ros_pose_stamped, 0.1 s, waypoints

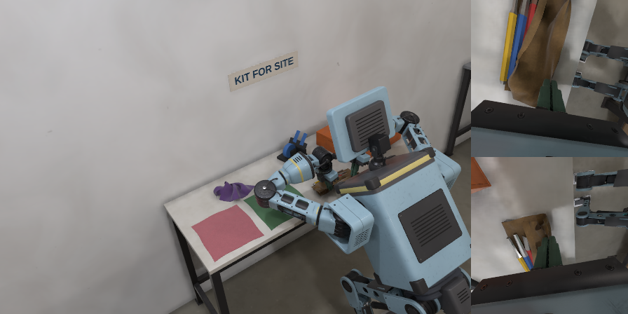R 376 -83 40, -1 19 -98, -100 -4 0, 2. L 372 75 38, 0 -22 -97, -100 -2 1, 2. Base. Camera -668 1016 1213, 75 -34 -56, -49 -86 -13
right_pose: {position: {x: 0.3756, y: -0.0829, z: 0.0403}, orientation: {x: -0.718, y: 0.690, z: 0.070, w: 0.066}}
right_gripper: {position: 0.0017}
left_pose: {position: {x: 0.3722, y: 0.0746, z: 0.0385}, orientation: {x: 0.710, y: -0.696, z: 0.078, w: 0.082}}
left_gripper: {position: 0.0017}
base: {forward: 0.0000, left: 0.0000, turn_left: 0.000}

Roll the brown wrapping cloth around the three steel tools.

right_pose: {position: {x: 0.3756, y: -0.0828, z: 0.0404}, orientation: {x: -0.718, y: 0.690, z: 0.066, w: 0.063}}
right_gripper: {position: 0.0157}
left_pose: {position: {x: 0.3723, y: 0.0747, z: 0.0394}, orientation: {x: 0.708, y: -0.697, z: 0.075, w: 0.084}}
left_gripper: {position: 0.0157}
base: {forward: -0.0001, left: -0.0003, turn_left: 0.000}
